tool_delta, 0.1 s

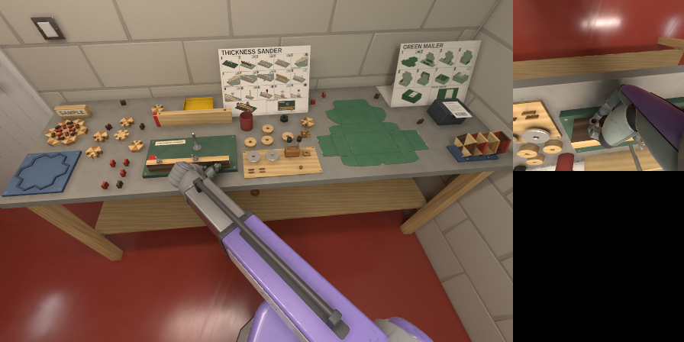R -154 736 574, 52 26 82, -41 91 -4, 0, tips 16 34 122, 16 61 122, 7 33 70, -8 28 64, -17 31 57. Base. Camera 780, 0 80 60, 100 0 0

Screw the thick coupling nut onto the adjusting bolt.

R501500499500500500500t506519492i502486496m500500500r500500500l500500501 B500500500
